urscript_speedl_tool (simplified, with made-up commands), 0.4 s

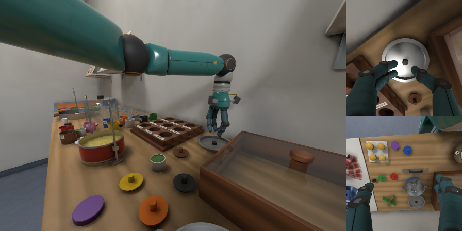R 339 -55 -183, 0 100 -1, -70 0 72, 126, tips 0 -75 146, 12 74 147, -12 74 147. L 168 166 424, -2 100 0, 17 0 -98, 27, tips 0 23 146, 12 -22 146, -12 -21 147. Base. Head 46 14. Camera 228, 0 25 97, 100 0 0

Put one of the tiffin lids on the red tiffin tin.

right: speedl(in_tool([0.000, 0.000, 0.000, 0.00, 0.00, 0.00]), a=5)
right: rq_move(0)
right: set_thumb([0.000, 0.000, 0.000])
right: set_index([0.000, 0.000, 0.000])
right: set_middle([0.000, 0.000, 0.000])
left: speedl(in_tool([-0.004, 0.011, 0.066, 0.00, 0.00, 0.00]), a=5)
left: rq_move(200)
left: set_thumb([0.000, 0.000, 0.000])
left: set_index([0.000, 0.000, 0.000])
left: set_middle([0.000, 0.000, 0.000])
set_base([0.000, 0.000, 0.000])
set_head([0.00, 0.00])
